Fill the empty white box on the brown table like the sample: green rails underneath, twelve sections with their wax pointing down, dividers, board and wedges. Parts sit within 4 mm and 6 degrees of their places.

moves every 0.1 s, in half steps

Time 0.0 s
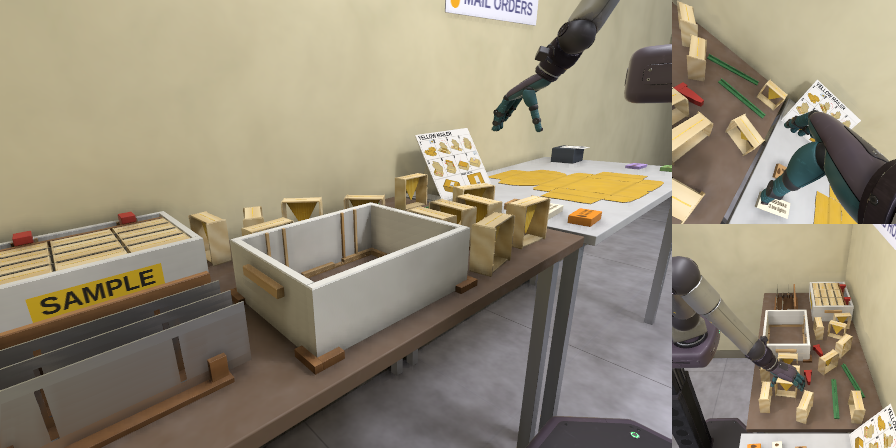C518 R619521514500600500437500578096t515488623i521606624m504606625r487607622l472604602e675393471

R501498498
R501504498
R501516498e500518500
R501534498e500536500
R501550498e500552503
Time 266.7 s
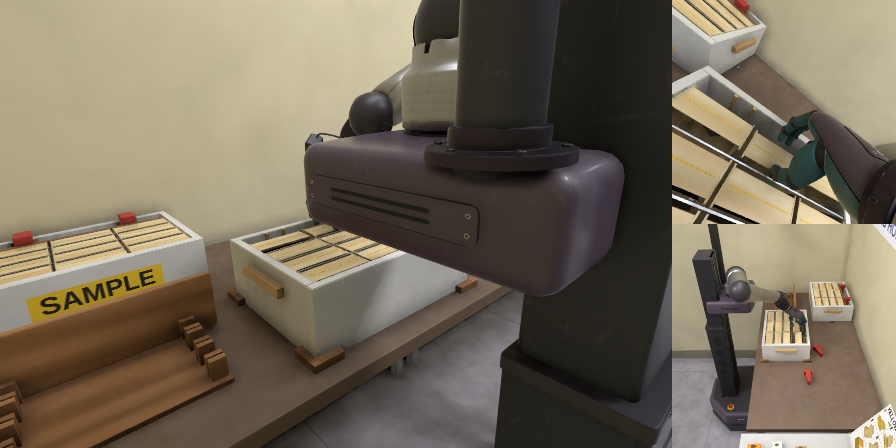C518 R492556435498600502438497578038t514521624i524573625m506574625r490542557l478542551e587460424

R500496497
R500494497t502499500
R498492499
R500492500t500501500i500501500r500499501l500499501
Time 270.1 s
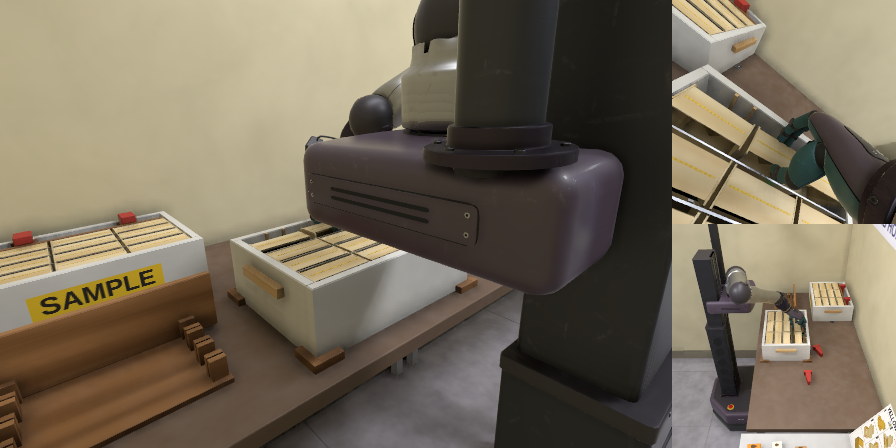C518 R492557435498600502438497578034t515521624i524570626m507572625r490541557l478541552e588461424

R500450497
R498430499e496420468
R500406500r500501499e493390447
R501380498e487354414
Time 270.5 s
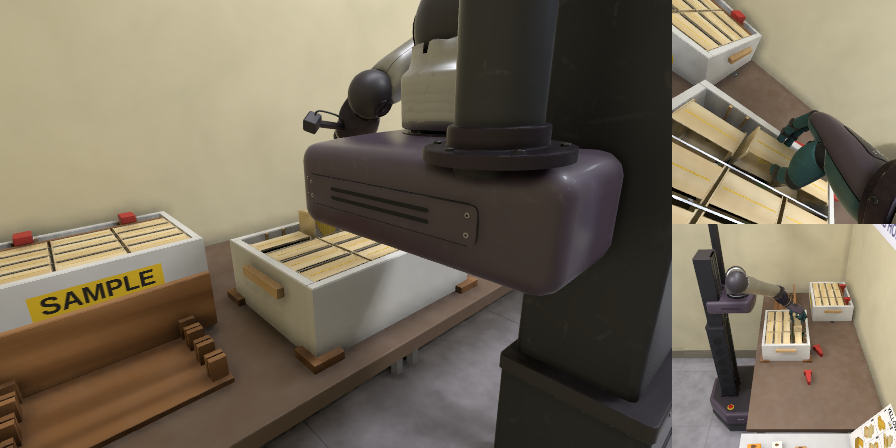C518 R492545436498600502438497578034t515521624i524570625m507571625r490542556l478542551e587447419

R496368502e471336393
R461390527e444372433
R423426558e420430497
R394462583e409486556
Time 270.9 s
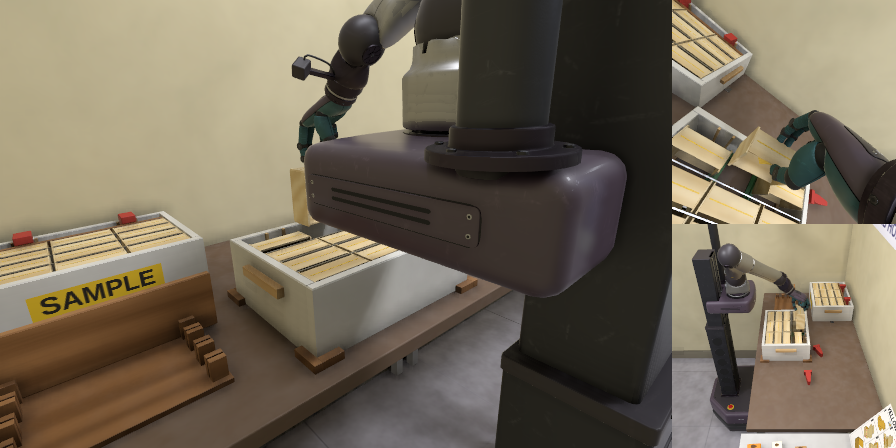C518 R487526440498600503438497578034t515521624i524570625m507571625r490542556l478542551e579425408

R385488594e407518583
R385514594e406546596
R392540586e409568599
R413578570e421590595
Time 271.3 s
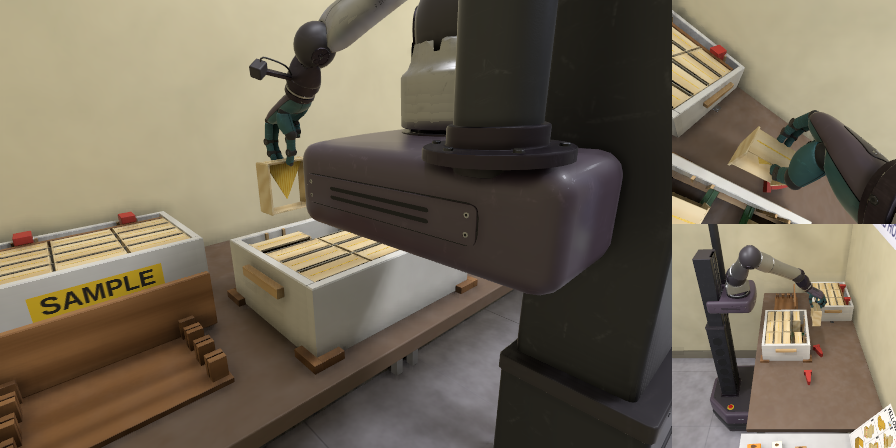C518 R467527456498600502438497578034t515521624i524570625m507571625r490542556l478542551e563431423

R437610551e436606587
R467628529e457614574
R485630511e475614560
R497610500
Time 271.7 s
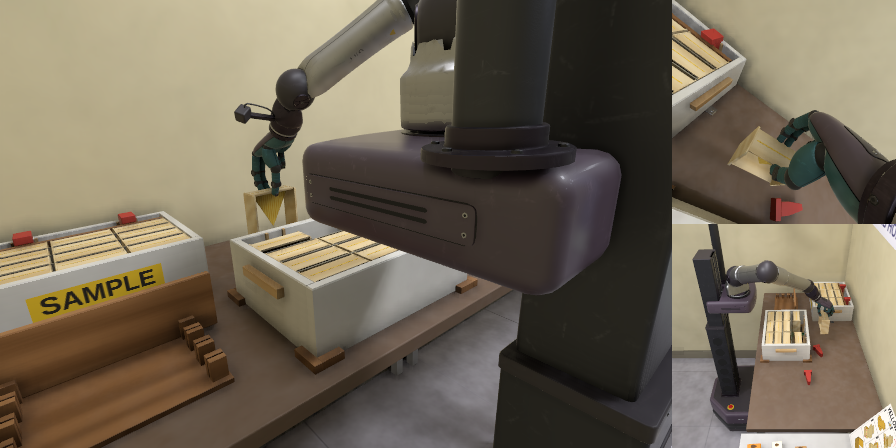C518 R458547463498600502438498578034t515521624i524570625m507571625r490542556l478542551e554448436

R503584497
R503548497
R503522497
hold
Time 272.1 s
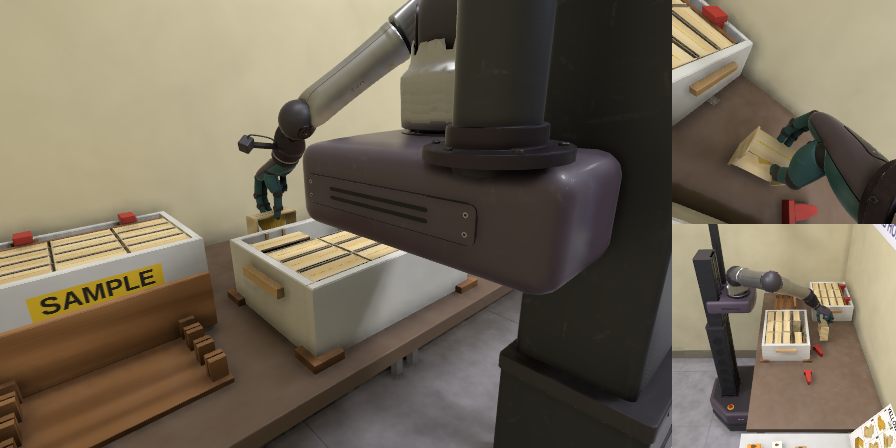C518 R458558463498600502438497578034t515521624i524570625m507571625r490542556l478542551e553458440

hold
hold
R500508500500504500500
R499516502501508498500
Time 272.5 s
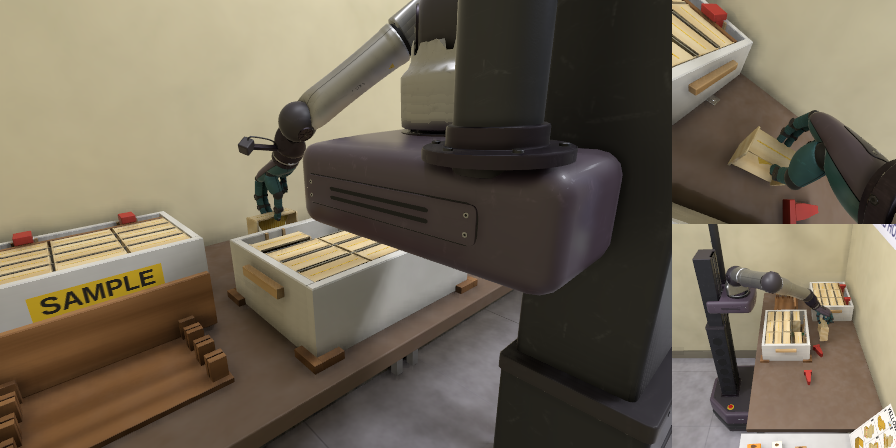C518 R459559463498600502439497579034t515521624i524570625m507571625r490542556l478542551e553458440

R499520502
R500516500
hold
hold
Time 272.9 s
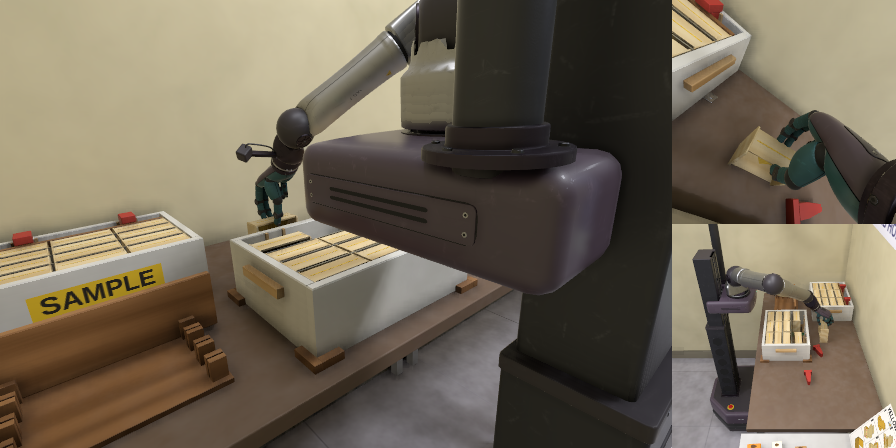C518 R458561463499600503441497581034t515521624i524570625m507571625r490542556l478542551e551461441

hold
Rt501509499i500494499m499497499
R501498498t500503500i500498500m500499500
Rt500499500i500501500m500501500
Rt500497500i500503500m500503500
R501498498t500496500i500505500m500505500
hold
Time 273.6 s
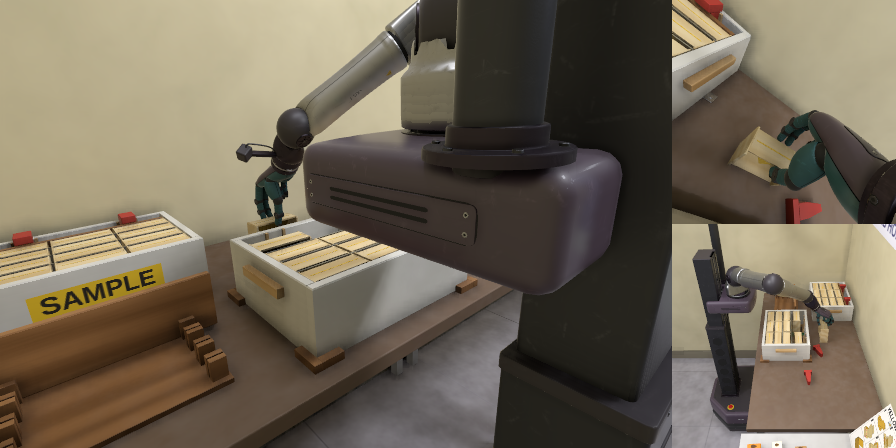C518 R458561463499600503441497581042t515517625i524574626m506575625r490542556l478542551e551461441

Rt500499500i500504500r500499502l500499502
Rr500499504l500499503
R501494498t500490500i500511500m500510500l501498506
R501488498t500478500i500522500m500522500r500499506l500499503e504498498
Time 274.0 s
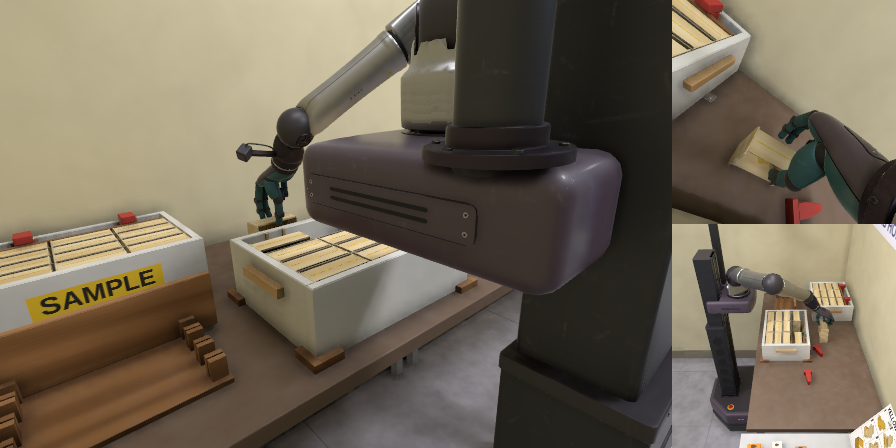C518 R459561463499600503441497581055t515512625i524583626m507582626r490541560l478540555e551461441

R501476498i500520500m500521500
R501464498r500499505l500500502
R509448489497500497500r500500502
R525436474488500492500r500500502e509422471
